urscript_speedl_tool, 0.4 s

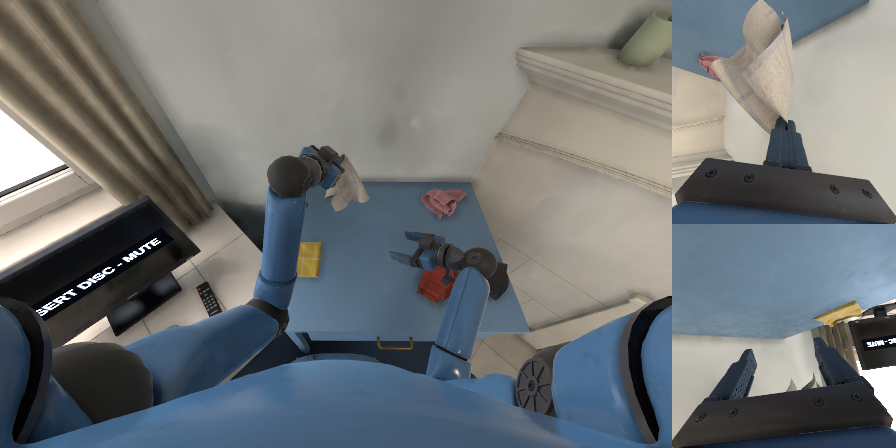R 204 675 371, -63 57 53, -64 0 -76, 80. L 1 441 487, 38 53 76, -77 -27 57, 2. Base. Head 0 56. Camera 987, 0 83 56, 100 0 0

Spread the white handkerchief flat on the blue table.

speedl(in_tool([0.000, 0.000, 0.000, 0.00, 0.00, 0.00]), a=5) # right
rq_move(37) # right
speedl(in_tool([0.000, 0.000, 0.000, 0.00, 0.00, 0.00]), a=5) # left
rq_move(255) # left
set_base([-0.075, -0.088, 0.005])
set_head([0.00, 0.00])
